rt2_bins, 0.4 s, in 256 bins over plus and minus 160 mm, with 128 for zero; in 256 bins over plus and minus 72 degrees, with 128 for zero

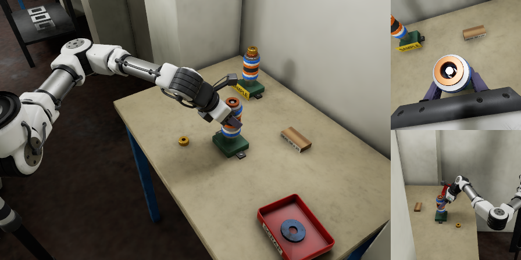R 775 -99 114, 61 -7 -79, -12 -99 0, 56. Base. Camera 307 -588 716, 41 59 -69, 80 -60 -4

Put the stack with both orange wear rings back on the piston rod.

0 129 128 119 128 128 128 148 128 128 128
